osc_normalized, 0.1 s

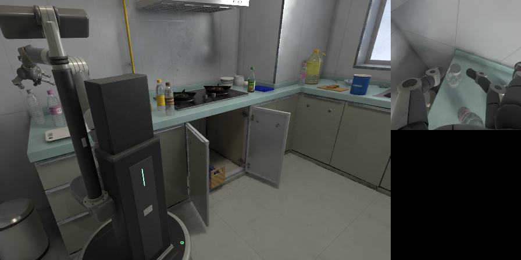R 827 35 1062, 77 -2 -64, 1 -100 4, 48, tips 0 -37 176, 30 125 157, 0 34 178, -30 124 157. Base. Camera -784 423 1290, 58 -71 -39, -78 -62 -3

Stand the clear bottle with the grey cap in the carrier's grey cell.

[0.028, -0.001, -0.042, 0.000, 0.000, 0.000, 0.37, 0.000, 0.000, 0.000, 0.000, 0.000, 0.000, 0.000, 0.000, 0.000, 0.000, 0.000, 0.000, 0.000, 0.000, 0.000]
